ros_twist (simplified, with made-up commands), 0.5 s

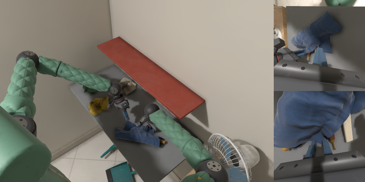R 725 233 15, 11 1 -99, -6 100 0, 22. L 615 361 74, 4 -58 -81, -5 81 -58, 0. Base. Camera 208 -330 1164, 39 57 -72, 82 -57 0

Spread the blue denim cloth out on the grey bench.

right_twist: {linear: {x: -0.001, y: 0.001, z: -0.003}, angular: {x: 0.00, y: 0.00, z: 0.00}}
right_gripper: {position: 0.022}
left_twist: {linear: {x: 0.000, y: 0.000, z: 0.000}, angular: {x: 0.00, y: 0.00, z: 0.00}}
left_gripper: {position: 0.000}
cmd_vel: {linear: {x: 0.000, y: 0.000}, angular: {z: 0.000}}
